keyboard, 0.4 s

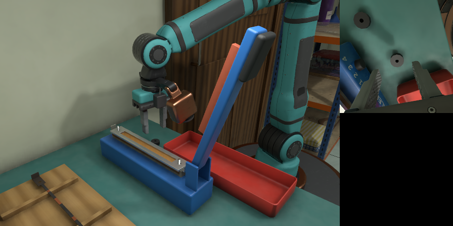R -48 375 688, 0 100 0, 81 0 59, 50. Camera 442, 0 43 90, 100 0 0

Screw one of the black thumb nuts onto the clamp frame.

> d1 f13 x7
